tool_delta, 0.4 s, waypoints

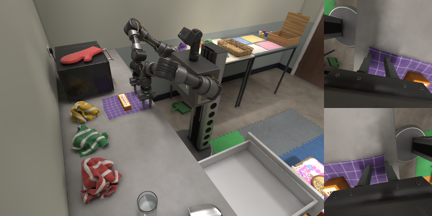R -176 816 1217, 0 100 0, 90 0 43, 36. L -100 816 1037, 0 100 0, -90 0 -43, 36. Camera 1739, 0 63 78, 100 0 0

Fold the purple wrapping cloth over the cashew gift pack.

R500500502500501500494 L500500502500500501494
